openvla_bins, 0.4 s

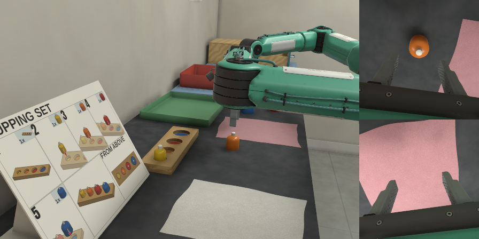R 265 -74 1437, -3 95 31, 28 -29 91, 74. L 184 0 1201, -3 95 32, 27 -30 91, 66. Base. Camera 478, 3 -95 -32

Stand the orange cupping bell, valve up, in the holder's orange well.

175 113 185 128 128 128 172 128 128 128 127 129 128 153 128 128 128
